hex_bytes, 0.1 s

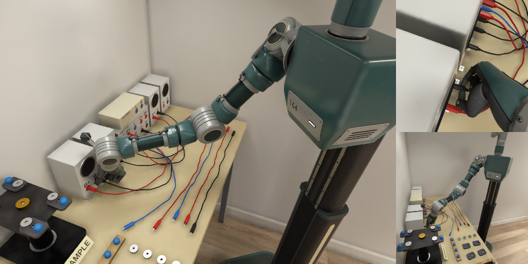R -317 745 662, -48 85 -21, 35 41 84, 4, tips 16 34 105, 18 59 109, 6 45 63, -10 43 56, -22 42 51. Base. Camera 776, 3 60 80, 100 -4 0

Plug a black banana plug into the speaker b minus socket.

7807FA7868037DC792E448017B68137F38507FB8007F982D8017E48367FC7EB81A800800800
